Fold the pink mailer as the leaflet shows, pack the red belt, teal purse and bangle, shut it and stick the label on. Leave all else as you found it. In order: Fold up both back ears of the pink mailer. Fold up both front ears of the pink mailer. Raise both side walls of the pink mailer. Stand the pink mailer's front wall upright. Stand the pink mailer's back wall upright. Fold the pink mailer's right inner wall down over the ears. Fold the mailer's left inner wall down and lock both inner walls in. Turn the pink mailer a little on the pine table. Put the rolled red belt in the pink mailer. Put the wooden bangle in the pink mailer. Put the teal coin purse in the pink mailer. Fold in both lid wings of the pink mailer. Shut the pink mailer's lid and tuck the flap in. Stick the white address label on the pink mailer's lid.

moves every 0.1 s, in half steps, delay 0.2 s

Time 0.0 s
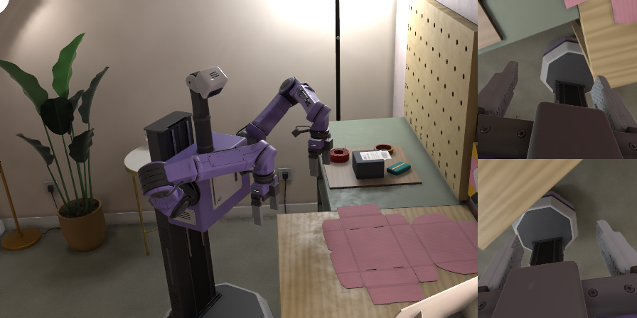C525 R503733637500600500447500415094e425677607 L556730708500600500447500415094e540679790

hold
R500496500 L500496500
R500484500e500484500 L500484500e500484500
R500468500e500468500 L500468500e500468500
R500448500e499452502 L500448500e498450499
R500436500e499444504 L500436500e496442499
R500436500e499442504 L500436500e498442499
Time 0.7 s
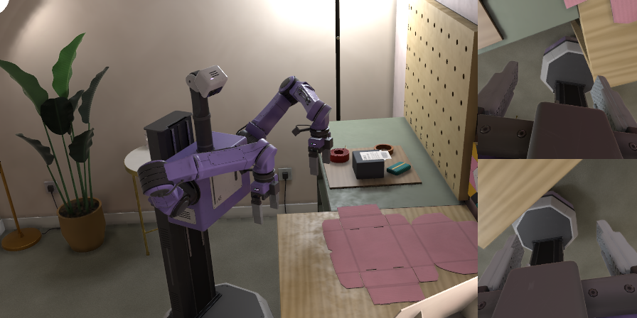C525 R503732637500600500447500415094e425675607 L556729708500600500447500415094e540677790

R500438500e499442502 L500438500e498442499
R500442500e500442500 L500442500e500444500
R500444500e500444500 L500444500e500444500
R500444500e500444500 L500444500e500444500
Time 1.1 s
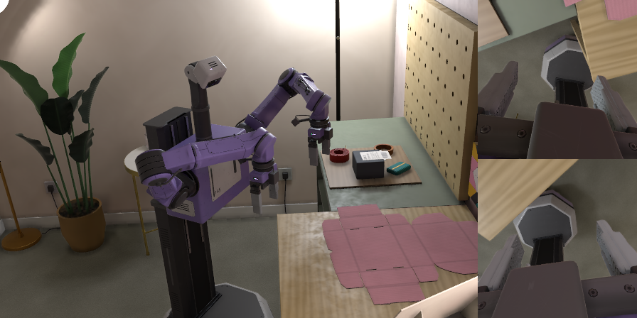C525 R503721637500600500447500415094e425666607 L556718708500600500447500415094e540668790

R500446500e500444500 L500446500e500444500
R500444500e500444500 L500444500e500444500
R500448500e501446498 L500448500e502446501
R499458502e501448496 L500458500e504450501
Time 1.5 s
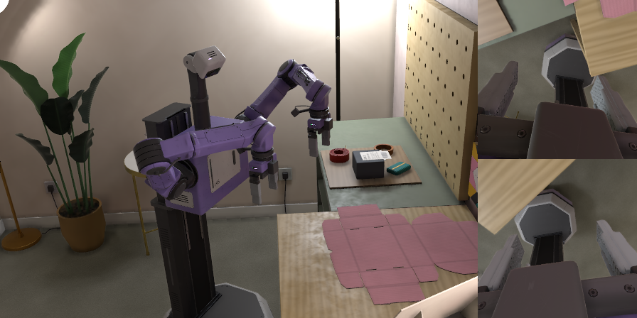C525 R503712637500600500447500415094e425657607 L556709708500600500447500415094e540659790

R499474502e501464496 L500474500e504464501
Le504480501
hold
hold
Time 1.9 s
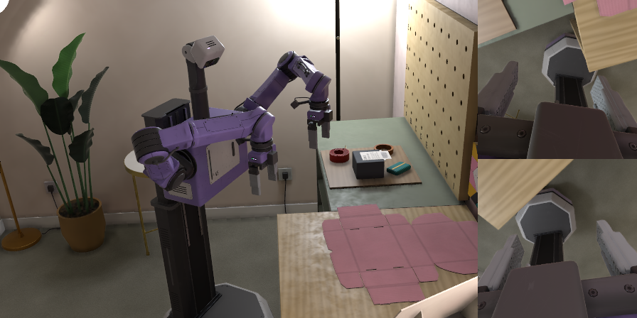C525 R503706637500600500447500415094e425649607 L556702708500600500447500415094e540651790

hold
L511488521514486497500
L522478543527470491500
L533468564541456488500
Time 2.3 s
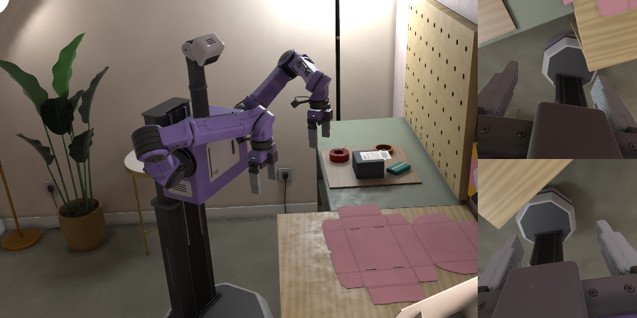C525 R503705637500600500447500415094e425648607 L556702708500600500447500415094e540650790

R499498497 L539464573546450485500e454444463
L541462578551448485500e453444454
L541460578551446485500e452446447
L540460575549448484500
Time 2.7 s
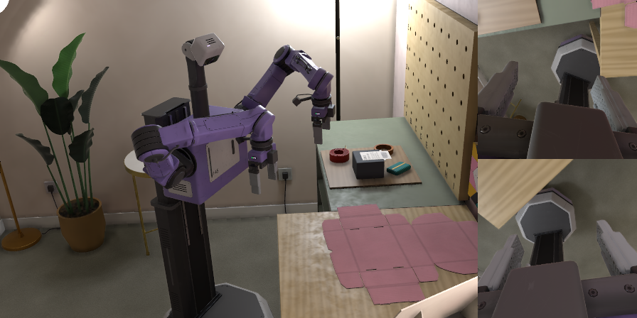C525 R503705637500600500447500415094e425648607 L560698715503598518464517409094e535644786

L535464567544454487500
L523472547531468491500
hold
hold
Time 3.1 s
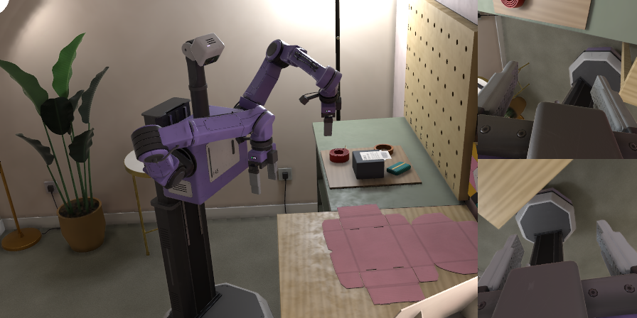C525 R503705637500600500447500415094e425648607 L567693727502590543492543410094e528636778

L500498504503498499500
hold
L500500500
hold
